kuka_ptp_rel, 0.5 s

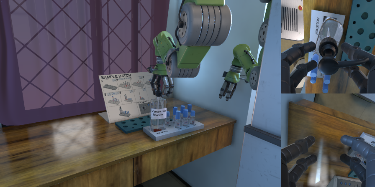R joints 37 -14 13 114 62 -137 -95, 357 -350 921, 18 9 -98, -39 92 1, 41, tips 19 -29 146, 18 29 147, -18 29 146, -18 -29 146. L joints -23 -18 58 71 57 -144 -93, 431 50 968, 0 0 -100, 99 13 0, 40, tips 18 28 146, 18 -28 146, -18 -27 146, -18 28 146. Torso joints 828. Base. Camera -331 592 1206, 85 -47 -25, -48 -88 1

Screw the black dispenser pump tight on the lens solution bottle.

L: PTP_REL {A1 2.24, A2 -2.76, A3 9.43, A4 -10.32, A5 -5.10, A6 6.94, A7 50.84}
L: GRIP(40.2)
